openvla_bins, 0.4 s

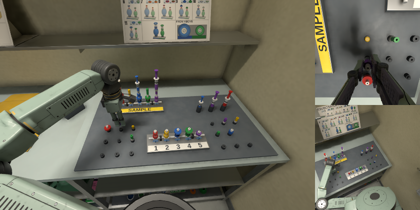R -170 72 597, 0 74 67, 7 67 -74, 16. Base. Camera 536, 0 -74 -67

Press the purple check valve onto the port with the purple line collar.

191 117 105 128 128 128 17 128 128 128
